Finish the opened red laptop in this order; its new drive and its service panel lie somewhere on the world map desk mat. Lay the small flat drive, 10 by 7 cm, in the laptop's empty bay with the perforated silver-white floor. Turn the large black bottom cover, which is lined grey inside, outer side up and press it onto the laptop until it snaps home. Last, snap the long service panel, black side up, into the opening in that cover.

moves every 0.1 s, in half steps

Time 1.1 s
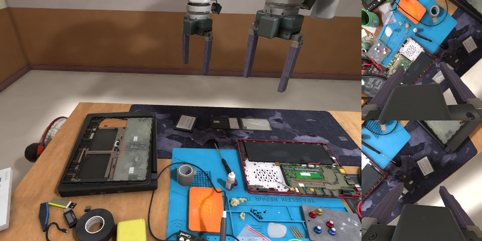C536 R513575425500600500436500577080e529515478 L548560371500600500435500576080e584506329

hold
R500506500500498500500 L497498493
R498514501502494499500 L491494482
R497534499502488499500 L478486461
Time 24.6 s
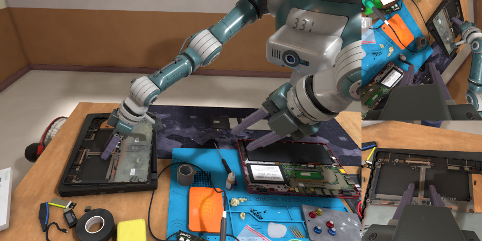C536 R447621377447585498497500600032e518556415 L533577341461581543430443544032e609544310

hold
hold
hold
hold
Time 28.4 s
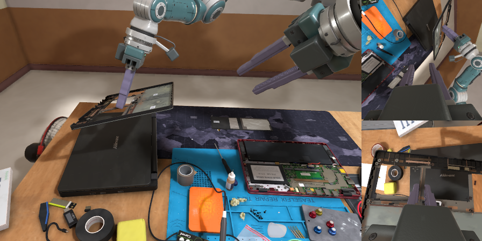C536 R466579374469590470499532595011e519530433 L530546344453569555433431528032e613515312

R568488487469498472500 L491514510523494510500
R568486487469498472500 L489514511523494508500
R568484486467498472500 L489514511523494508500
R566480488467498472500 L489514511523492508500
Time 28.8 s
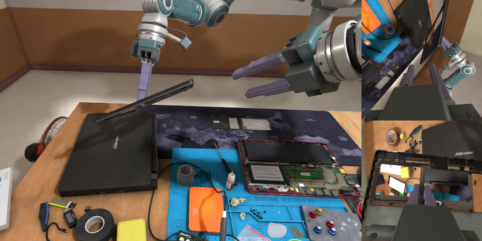C536 R479576371486585450505551586011e524535441 L528549346447556563436424513032e615520314

R566478486467498472500 L489516511523492508500
R564476487467496472500 L489514511523494508500
R563476485467496472500 L489514511523494510500
R563474485469498472500 L489512511522494511500
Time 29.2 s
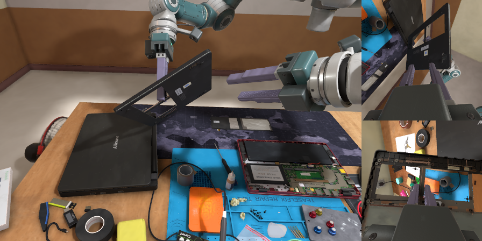C536 R492571369502573431515567572011e530539446 L526552348441542569441420498032e616526318

R563472485469498472500 L490514513523492508500
R563468485467498472500 L488512513523492508500
R561466486467498472500 L487514512523494508500
R559466487467498472500 L489512511521494509500
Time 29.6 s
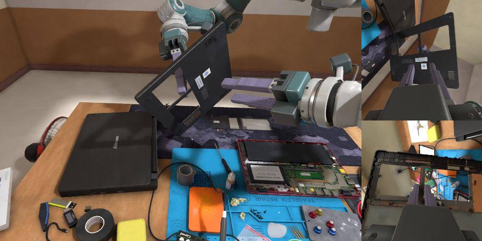C536 R504565366515554417529578556011e537543449 L524555350436528571446418483032e616531323

R559464485467496472500 L489510511520494507500
R557464486468496474500 L491508510517494506500
R554462485470498473500 L490506508515496505500
R545466488473498476500 L492504507512496504500
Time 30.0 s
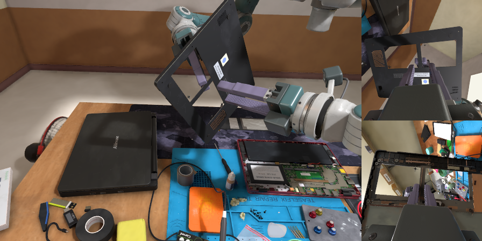C536 R515558363525531408542582539011e545546450 L522556352432516572450418471032e614534328

R535472490477498481500 L492502507508498503500
R523480493485498489500 L494500507505498502500
R514486497493500492500 L494500507
R508492499496500495500 L497502503500500500500
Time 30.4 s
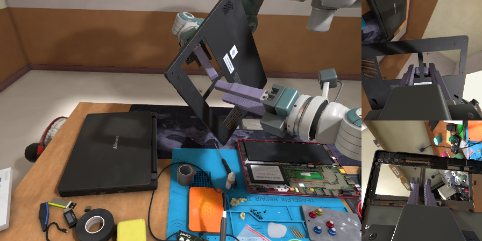C536 R520554362527521406548582532011e550547449 L521556353431513571451419468032e613536329

R502498499
hold
hold
hold
L490502508500504500500
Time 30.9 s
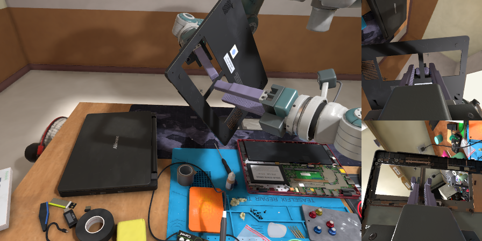C536 R520554362527520406549582531011e550547449 L521556354431513571451419468032e613536330

L483506518501506502500
L479506522
L480504521
L486502514
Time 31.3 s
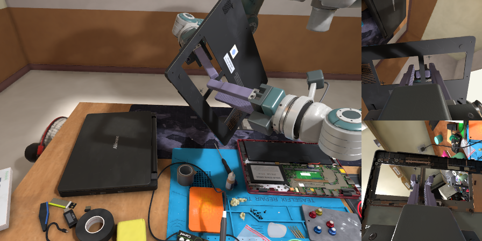C536 R520554362527520406549582531011e550547449 L518557357433512573451418469032e608535332

L491502510
hold
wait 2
L500500500500500500468
hold
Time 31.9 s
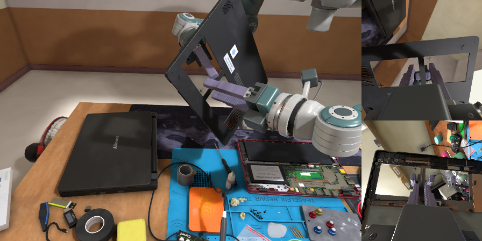C536 R520554362527520406549582531011e550547449 L516558359433513573451418469032e607536332

hold
hold
hold
hold
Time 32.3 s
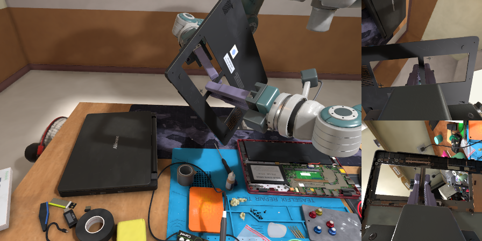C536 R520554362528520406549581532011e550547449 L516558359433513573451418469012e607536332

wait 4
R500498500500500500517
hold
hold
hold
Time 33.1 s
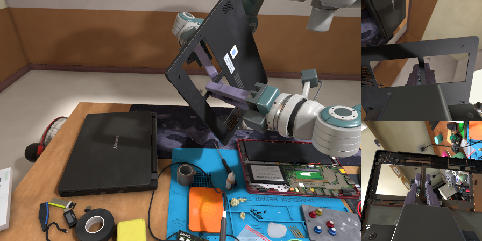C536 R520554362527520406549582531025e550547449 L516558359433513573451418470011e607536332

L499498498
hold
hold
hold
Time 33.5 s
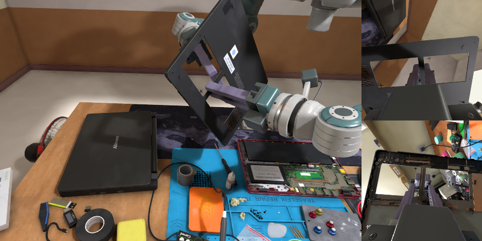C536 R520554362527520406549581532028e550547449 L516558358433513573451418470011e607536332

R499500507
R494498517
R491494536
R489496554 L501500502
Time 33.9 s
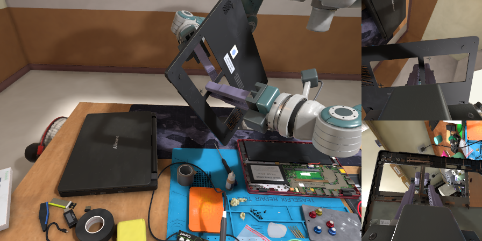C536 R519553367527520406549582532028e550546451 L516558358433513573451418470011e607535332

R502518570 L505504502499500496500
R519544579 L512510502495500493500
R532564580505498502500 L524520501491498489500
R534568575513496506500 L535530501487498484500
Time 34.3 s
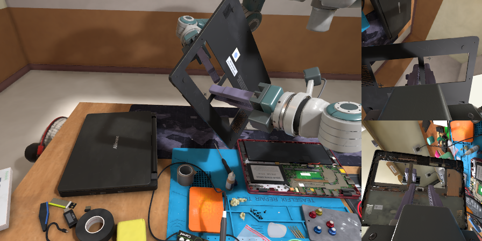C536 R522562382528522406548581533028e556545460 L520560359433520572447420473011e610536331

R533564565526494511500 L549542504480498478500
R530560559534494514500 L560548504476496473500e562486466
R530556553539494517500 L566552503473496470500
R529556551539492517540 L568554503473496470500
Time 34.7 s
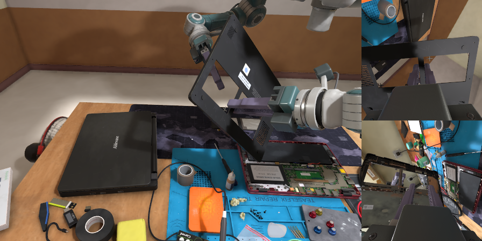C536 R529574393528545415538576553028e561541469 L531570359437544565433427485011e622534325

R529558551539492517540 L569556505472496468500
R527558552539492517540 L569556505474496467500
R529558551539494517540 L568556503474496467500
R528558549539494517537 L568556503472496468500
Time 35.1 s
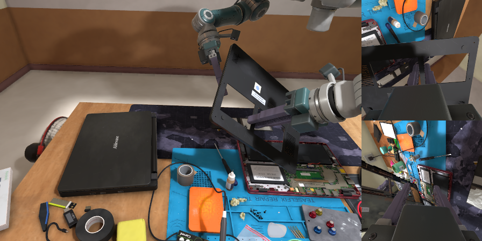C536 R534586404525569432527562573057e564538475 L545582360448568552419441496011e629530321

R531560550539492517500 L568556503472496468500
R528560549539492517500 L567556501472494468500
R528560547539492517500 L565558500472494468500
R528560547539494517500 L565558500472496468500
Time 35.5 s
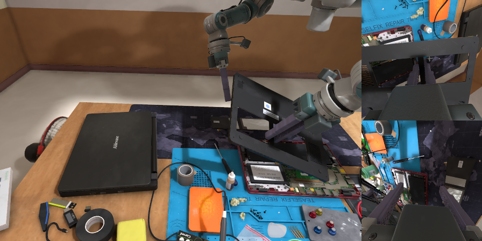C536 R540598413519587454517543589080e569535477 L558593360463586535409459503011e632530321

R527562545539494517500 L563560501472496468500
R529564544539494517500 L563562501472494468500
R525564542536492515500 L558564500473494470500
R522560539534494514500 L552564501475496469500
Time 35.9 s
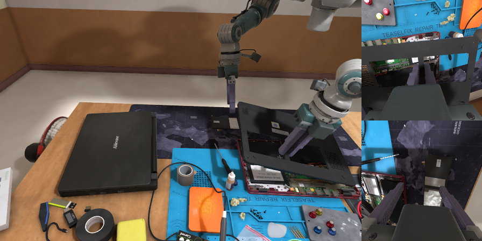C536 R546610422511597479509520597080e574536476 L570606360481597516402480505011e630535326

R517554532531494513500 L541564501475496471500
R515548526529496512500 L530560501479496474500
R509540518523496510500 L519550499484498481500
R506532510516496508500 L511538500488498486500
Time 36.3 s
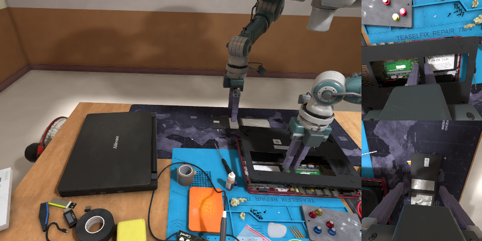C536 R548619426504600495506504600080e577538470 L575616360496600503400496505011e625540333

R503524503510498504500 L504528500493500492500
R501518504 L503520501496500495500
L500510500
hold
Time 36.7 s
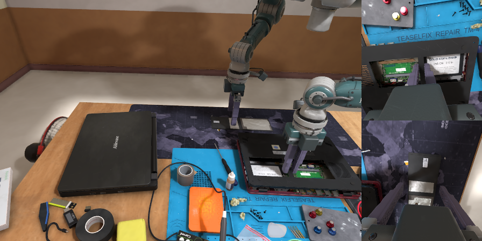C536 R549623427502600500505500600080e577540468 L576621360500600499400500504011e622541337

L500500500
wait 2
L500506500
L501514497
L501516497503500501500
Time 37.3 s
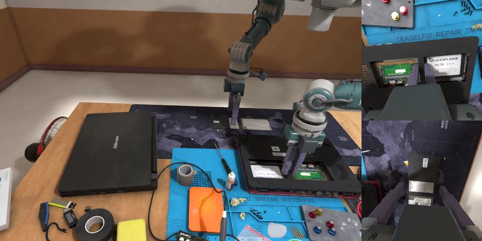C536 R549622427502600500505500600080e577540468 L576622360500600499400500504011e622542337

L500514500
L500510500
L498508501
hold
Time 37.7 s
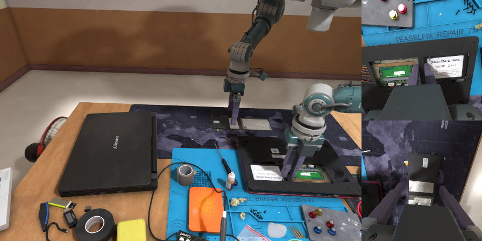C536 R549622427502600500505500600080e577540468 L576624360500600500400500504011e622542338

hold
L500502500
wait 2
L500506500
L500512500
R500500500 L500516500e492500501
L500522500
L500524500
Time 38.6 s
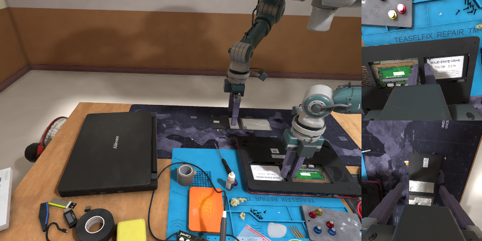C536 R549623427502600500505500600080e577539468 L576625360500600500400500504012e621542337

L502520499
L502522499
hold
hold
L502510499
